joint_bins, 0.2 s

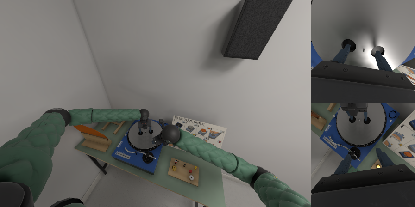R joints 37 28 -65 133 -150 94 -139, 526 55 316, 36 30 -88, 64 -77 0, 75. L joints 62 45 -92 103 65 -74 82, 695 198 146, 0 0 -100, 35 -94 0, 75. Torso joints 933. Base. Head 9 39. Camera 149 16 924, 77 12 -63, 16 -99 0

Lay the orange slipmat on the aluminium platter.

128 128 128 128 128 128 128 174 130 133 131 134 128 124 135 115 128 128 128 128 128 128
